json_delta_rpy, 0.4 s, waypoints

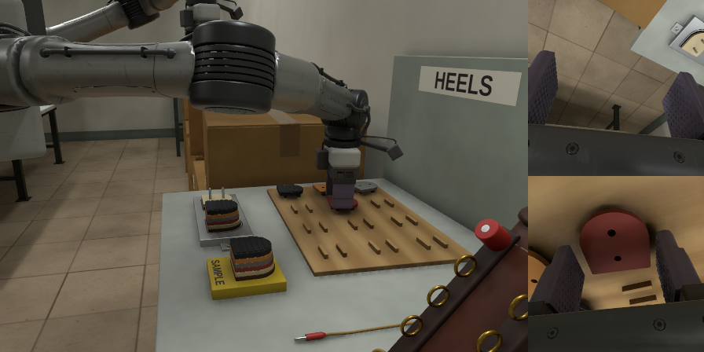R 580 -392 814, 0 0 -100, -50 -87 0, 64. L 447 -40 1083, 0 0 -100, 0 -100 0, 94. Base. Camera 63 -974 1091, 49 82 -30, 86 -51 0

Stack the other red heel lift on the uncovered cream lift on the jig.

{"right": {"position": {"x": -1.0, "y": -1.7, "z": -6.0}, "rotation": {"roll": 0.0, "pitch": -0.1, "yaw": 0.0}}, "left": {"position": {"x": -0.3, "y": -0.2, "z": -0.2}}, "base": {"forward": 0.1, "left": 0.1, "turn_left": 0.0}}
